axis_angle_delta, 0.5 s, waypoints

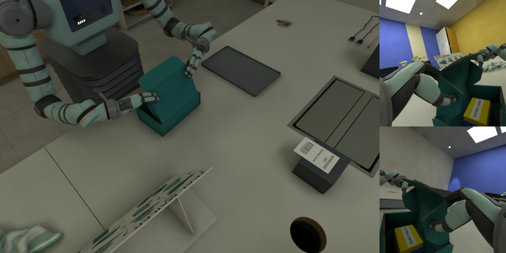R 477 -85 899, 1 79 -61, 72 42 56, 44, tips 13 11 105, 18 68 105, 4 67 105. L 480 96 900, -2 -78 -62, -69 46 -55, 44, tips 14 -12 104, 18 -68 106, 3 -68 105. Base. Camera 953 -413 1470, -41 45 -79, 76 65 -3

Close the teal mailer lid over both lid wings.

right position: -1.6 -0.1 -4.3; rotation: 0.25 0.66 0.71 0.1; gripper: 4.3; thumb: 0.1 0.1 0.0; index: 0.0 -0.2 0.0; middle: 0.0 0.1 -0.1
left position: -1.6 0.1 -4.3; rotation: -0.03 0.66 -0.75 0.1; gripper: 4.3; thumb: 0.1 -0.1 0.0; index: 0.0 0.1 -0.1; middle: 0.1 0.0 0.0
base: 0.0 0.0 0.0
